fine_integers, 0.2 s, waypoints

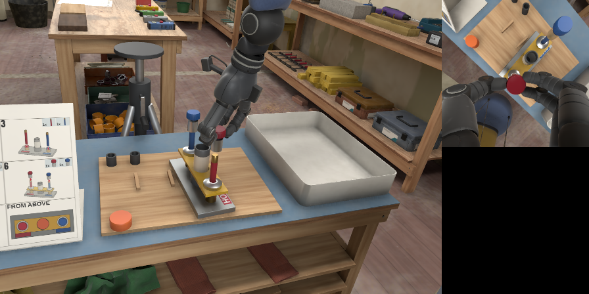R 670 2 203, 27 8 -96, 37 -93 2, 24, tips 0 -25 158, 15 21 160, -15 22 160. Camera 131 467 582, 65 -58 -50, -62 -78 9
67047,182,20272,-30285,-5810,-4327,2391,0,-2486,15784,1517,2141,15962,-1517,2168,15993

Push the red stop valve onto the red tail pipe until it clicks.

67123,287,19453,-30299,-5805,-4330,915,0,-1015,15091,1517,853,15377,-1517,874,15398
